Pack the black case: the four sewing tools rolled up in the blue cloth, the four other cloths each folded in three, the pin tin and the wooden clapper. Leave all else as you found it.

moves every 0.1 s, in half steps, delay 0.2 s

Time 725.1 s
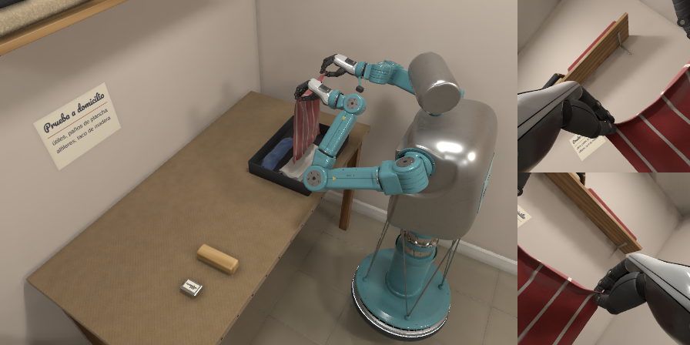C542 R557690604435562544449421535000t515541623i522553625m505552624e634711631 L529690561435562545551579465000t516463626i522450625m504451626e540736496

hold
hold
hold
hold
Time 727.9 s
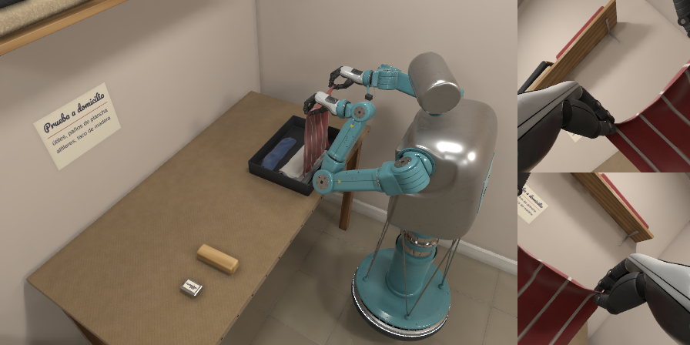C542 R566703597445574539439433542000t515541623i522553625m505552624e632715629 L537703554444573538560568458000t516463626i522450625m504452626e550747504

R491520506494500491500 L491518506494500491500e513510506
R487522508492500490500 L487520508492500490500
R482522512493500488500 L482524512493500488500
R478524514492500487500 L478526514492500487500
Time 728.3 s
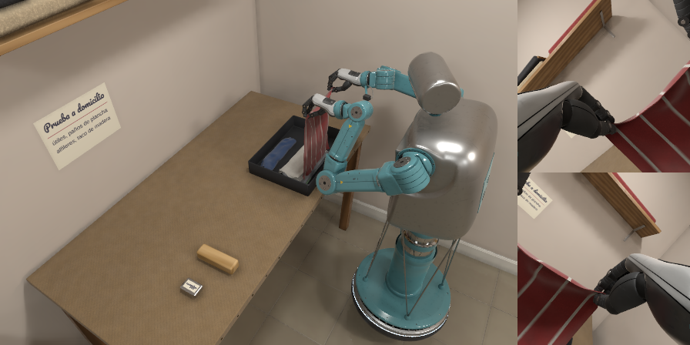C542 R565707597449578536436438545000t515541623i522553625m505552624e632716629 L535707555448578535564563455000t516463626i522450625m504452626e554749506

R476526518490500486500 L475526517490500486500
R473528518490500486500 L473526518490500486500
R471528519488498485500e502504501 L472528520489500483500e491494496
R470530521489500483500 L470530521489500483500e481488490
